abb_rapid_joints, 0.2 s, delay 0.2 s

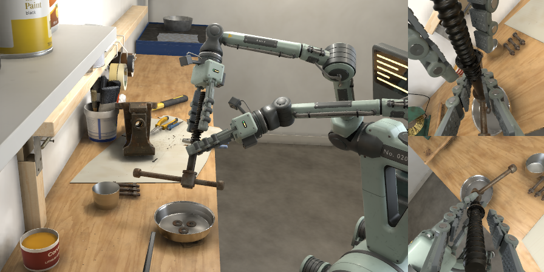R joints 143 -11 118 72 73 90 -31, 638 -343 235, 50 31 -81, -18 -88 -45, 45. L joints 133 -16 -119 67 -99 31 -145, 669 -320 181, 76 -51 -40, -64 -50 -59, 18. Torso joints 253. Camera 1445 455 678, -67 -64 -39, -71 71 5
T_ROB_R: MoveAbsJ [143.2,-11.0,117.7,72.5,72.8,90.3,-31.0], vmax, fine, tool0;
T_ROB_R: g_MoveTo 45.3;
T_ROB_L: MoveAbsJ [133.4,-15.6,-118.9,66.7,-98.7,31.0,-145.5], vmax, fine, tool0;
T_ROB_L: g_MoveTo 18.5;
Set_torso [253.5];

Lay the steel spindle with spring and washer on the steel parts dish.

T_ROB_R: MoveAbsJ [146.3,-9.8,117.1,71.1,70.1,92.7,-30.1], vmax, fine, tool0;
T_ROB_R: g_MoveTo 45.2;
T_ROB_L: MoveAbsJ [134.1,-15.5,-119.0,67.6,-99.9,30.9,-143.9], vmax, fine, tool0;
T_ROB_L: g_MoveTo 0.2;
Set_torso [254.8];
